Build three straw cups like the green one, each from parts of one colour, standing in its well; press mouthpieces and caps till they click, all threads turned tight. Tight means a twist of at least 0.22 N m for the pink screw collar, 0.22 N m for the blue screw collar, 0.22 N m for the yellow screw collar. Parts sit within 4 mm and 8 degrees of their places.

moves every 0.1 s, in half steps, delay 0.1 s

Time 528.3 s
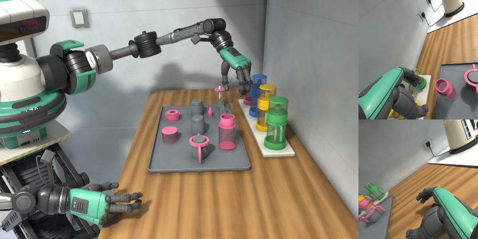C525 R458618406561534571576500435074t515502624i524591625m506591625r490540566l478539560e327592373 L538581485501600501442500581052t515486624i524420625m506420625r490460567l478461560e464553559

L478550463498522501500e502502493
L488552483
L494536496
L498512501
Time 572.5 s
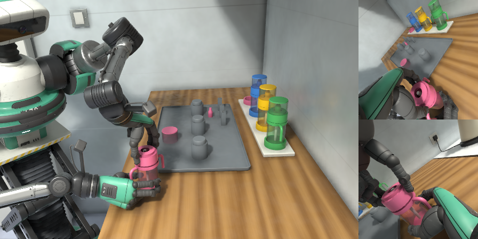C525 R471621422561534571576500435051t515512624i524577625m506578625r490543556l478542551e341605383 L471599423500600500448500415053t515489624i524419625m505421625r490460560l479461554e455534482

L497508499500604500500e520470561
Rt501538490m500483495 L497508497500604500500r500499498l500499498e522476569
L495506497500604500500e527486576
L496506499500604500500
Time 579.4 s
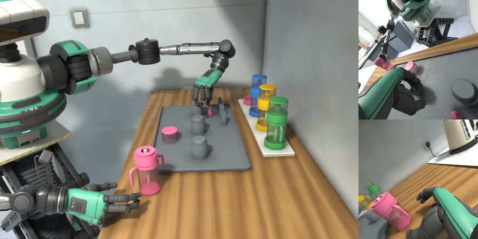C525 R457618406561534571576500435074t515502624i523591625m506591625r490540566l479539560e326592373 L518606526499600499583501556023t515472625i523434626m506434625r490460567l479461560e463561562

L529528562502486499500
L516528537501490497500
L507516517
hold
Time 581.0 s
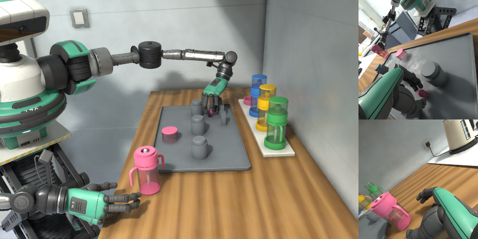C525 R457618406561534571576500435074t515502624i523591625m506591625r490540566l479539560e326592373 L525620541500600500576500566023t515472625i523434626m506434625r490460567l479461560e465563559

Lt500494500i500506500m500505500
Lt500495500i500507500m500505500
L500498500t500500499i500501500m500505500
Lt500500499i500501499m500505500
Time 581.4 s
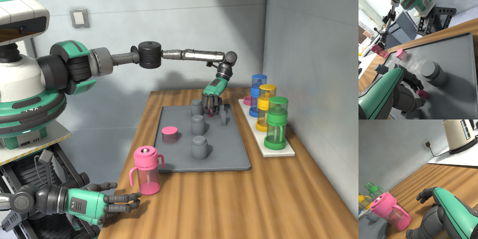C525 R457618406561534571576500435074t515502624i523591625m506591625r490540566l479539560e326592373 L525620540500600500576500565014t515468625i524439627m506439626r490460567l479461560e465563559

Lm500506500
Lt500495499i500505499m500501499r500500499
Lt501488497i499508498m500503498r500500498l500500498
Lt501484496i499509498m500504497r500500497
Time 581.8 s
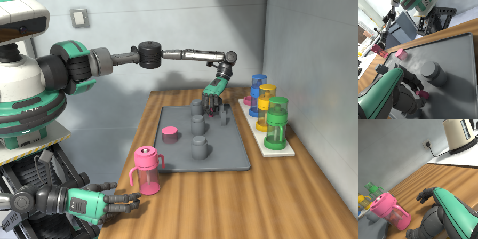C525 R457618406561534571576500435074t515502624i523591625m506591625r490540566l479539560e326592373 L525620540500600500576500565013t515470625i524440626m506444626r490460566l479461560e465563559

L500494500i498508497m500505497r500500497l500500497
L499466496t502486496i498509497r500500497
L495436491r500500497l501500498
L484420471500494500500m500505498r500500497l501499498
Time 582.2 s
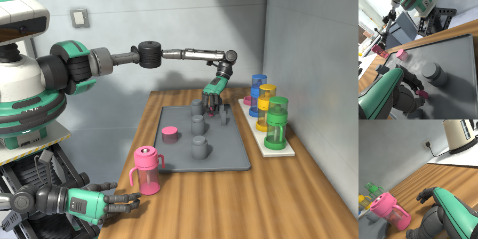C525 R457618406561534571576500435074t515502624i523591625m506591625r490540566l479539560e326592373 L525617540500600500576500565010t514467624i524440626m506444625r490460563l479460557e465562559

L475422447500486500500
L465442425501480502500t502484495i498510497m500506498r500500497l500500498
L458464410501476502500t503482494i498511496m499507497l500500498
L456478403498476501500t503481493i498512495m499508496r500499497l500500498
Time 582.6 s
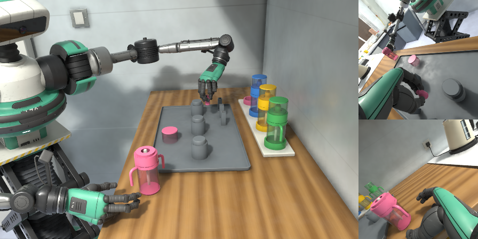C525 R457618406561534571576500435074t515502624i523591625m506591625r490540566l479539560e326592373 L520602530501600500570499572010t515467624i524440626m506444625r491460560l479460554e461560565

L455482401498476501500l500499498
L455484401498476501500i497512496
L455484399498476501500t503482494m500507497r499499499
L455484399498476501500
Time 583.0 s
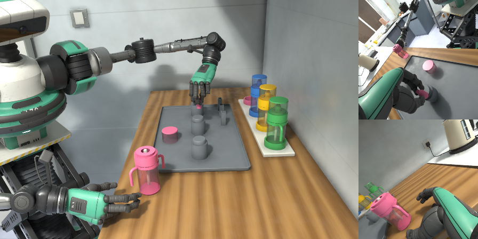C525 R457618406561534571576500435074t515502624i523591625m506591625r490540566l479539560e326592373 L510598509501600501556499583009t515466624i525441626m506444625r491459557l479459552e458561569

L455484401498474501500
L455484401498474501500r500498499l500499499
L455484401498476501500
L455484401498476501500e517486480
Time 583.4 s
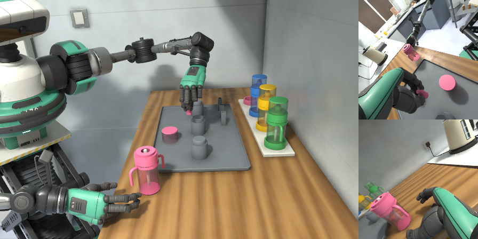C525 R457618406561534571576500435074t515502624i523591625m506591625r490540566l479539560e326592373 L501594487500600501539499592009t515467624i524440626m506444625r490458556l479459551e459560568

L455484399498476501500e519482473
L455482399498476501500e523482467
L455484401498476501500e527482460
L455484401498476501500e526478452
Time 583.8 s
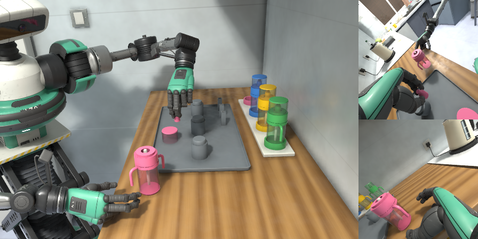C525 R457618406561534571576500435074t515502624i523591625m506591625r490540566l479539560e327591374 L491590466500600501523499597009t515467624i524440626m506444625r490457556l478458551e463557561

L455482401497476499500e525474446
L453482402497476499500e524472438
L453482402498476501500e521468430
L453484402498476501500
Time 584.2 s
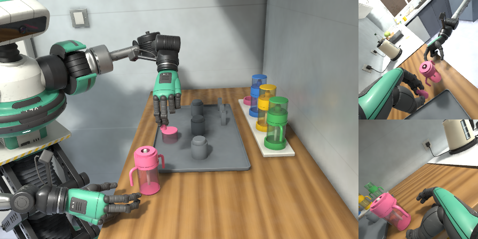C525 R457618406561534571576500435074t515502624i523591625m506591625r490540566l479539560e326591373 L482587445500600500505500600009t515467624i524440626m506444625r490457556l478458551e468552550

L459486406500478500500
L469502430500482500500
L480518456498488501500
L490518482
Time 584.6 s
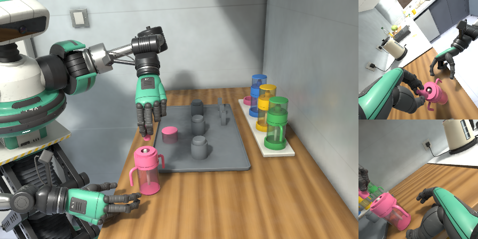C525 R457618405561534571576500435074t515502624i523591625m506591625r490540566l479539560e326592373 L473585426500600501489499599009t515467624i524440626m506444625r490457556l478458551e471545534

hold
hold
hold
L504498499494500506500t502479492i497515494
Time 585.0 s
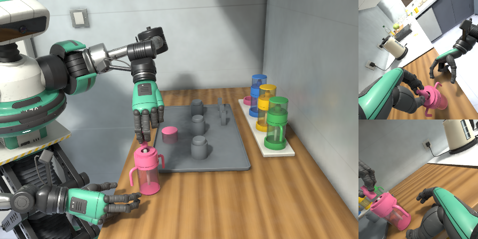C525 R457618406561534571576500435074t515502624i523591625m506591625r490540566l479539560e326591373 L472587424500600500487500599009t515467624i524440626m506444625r490457556l478458551e472546532

L508500498489500510500t503474489i496518493m499510495
L506506500492500507500t503473489
L503510501497500503500t504473489
L500510500
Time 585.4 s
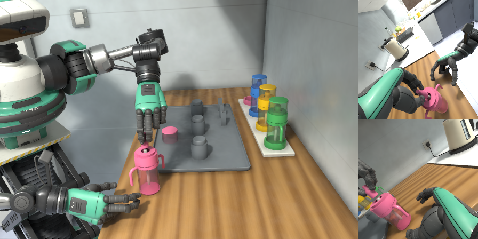C525 R457618406561534571576500435074t515502624i523591625m506591625r490540566l479539560e326591373 L473588423495600495487505599009t515466624i524440626m505445625r490457556l478458551e472548534

L499510498
L500512500
L498514501
hold
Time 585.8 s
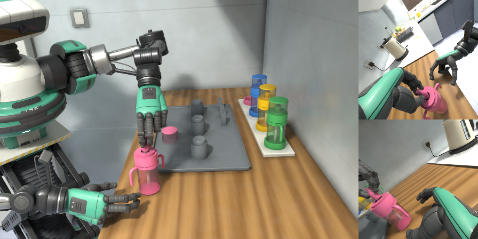C525 R457618406561534571576500435074t515502624i523591625m506591625r490540566l479539560e326591373 L473590423495600494487505599008t515466624i523440626m505445625r490457556l478458551e472549534

L500504500
hold
hold
L500510500e500498500
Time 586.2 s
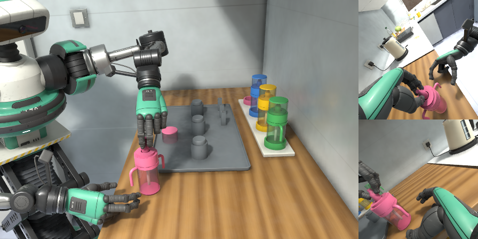C525 R457618406561534571576500435074t515502624i523591625m506591625r490540566l479539560e326591373 L472591423495600494487505599008t515466624i523440626m505445625r490457556l478458551e472549534

L501518502e499498504
L500524500
L502526499
L503532501t503474489i497519492
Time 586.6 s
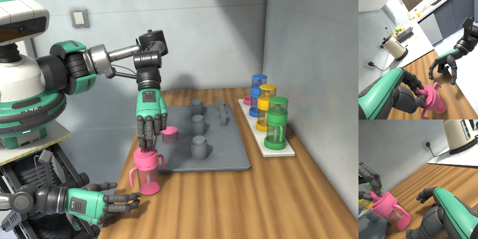C525 R457618406561534571576500435074t515502624i523591625m506591625r490540566l479539560e326592373 L472592423495600494487506599008t515466624i523440626m505445624r490457556l478458551e472549534

L503536501
Li497517494m501510495
hold
hold
